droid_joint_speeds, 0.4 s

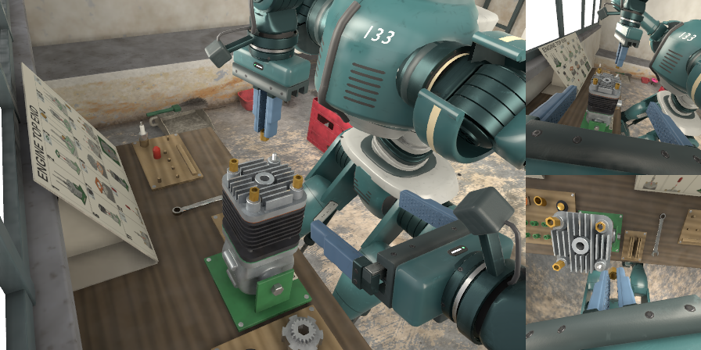R joints 110 9 -84 110 111 -90 -96, 296 44 1028, 1 2 -100, 31 -95 -1, 12. L joints 133 104 -123 111 -22 84 -76, 311 304 1072, 1 -97 -26, -100 -1 0, 110. Torso joints 338. Base. Camera 563 511 1366, -39 -67 -63, -89 45 6

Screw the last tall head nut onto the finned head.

[-0.07, -0.19, 0.06, -0.13, -0.06, -0.04, -0.47, 0.93, 0.00, 0.00, 0.00, 0.00, 0.00, 0.00, 0.00, 0.00, 0.000, 0.000, 0.000, 0.000]
